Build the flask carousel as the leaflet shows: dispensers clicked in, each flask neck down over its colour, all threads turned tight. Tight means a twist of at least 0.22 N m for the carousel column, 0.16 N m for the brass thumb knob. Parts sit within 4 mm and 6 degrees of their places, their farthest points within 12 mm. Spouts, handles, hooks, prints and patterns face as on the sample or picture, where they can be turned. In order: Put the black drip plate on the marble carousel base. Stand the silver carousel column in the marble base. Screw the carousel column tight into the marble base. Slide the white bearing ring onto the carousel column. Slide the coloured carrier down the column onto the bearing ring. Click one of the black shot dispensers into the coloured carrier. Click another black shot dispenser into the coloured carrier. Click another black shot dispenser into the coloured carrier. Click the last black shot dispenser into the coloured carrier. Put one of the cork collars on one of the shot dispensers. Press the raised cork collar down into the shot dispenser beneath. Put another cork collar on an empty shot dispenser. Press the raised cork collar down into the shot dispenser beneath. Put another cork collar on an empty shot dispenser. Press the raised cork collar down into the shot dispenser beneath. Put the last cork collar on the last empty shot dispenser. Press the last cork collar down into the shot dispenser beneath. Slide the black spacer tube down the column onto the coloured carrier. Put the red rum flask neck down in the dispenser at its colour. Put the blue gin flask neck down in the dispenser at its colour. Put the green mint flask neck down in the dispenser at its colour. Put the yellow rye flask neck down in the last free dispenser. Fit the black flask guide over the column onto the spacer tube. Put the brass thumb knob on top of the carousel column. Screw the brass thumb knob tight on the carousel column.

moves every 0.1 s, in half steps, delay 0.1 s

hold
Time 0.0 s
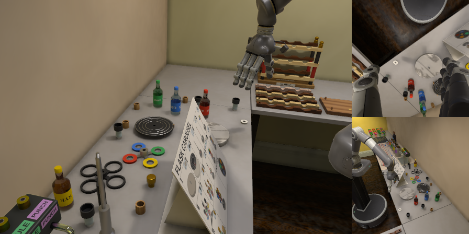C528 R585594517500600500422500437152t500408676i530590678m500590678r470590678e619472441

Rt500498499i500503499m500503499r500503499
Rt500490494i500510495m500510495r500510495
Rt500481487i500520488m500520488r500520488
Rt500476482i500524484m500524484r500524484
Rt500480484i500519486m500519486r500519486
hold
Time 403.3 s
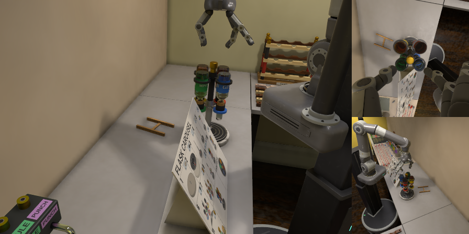C528 R540559517500600500599500486069t500453676i530625657m500545678r470624657e612458457

hold
hold
hold
hold
hold
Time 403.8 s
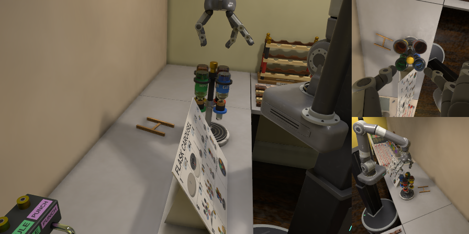C528 R540559517500600500599500486069t500453676i530625657m500545678r470624657e612458457

done
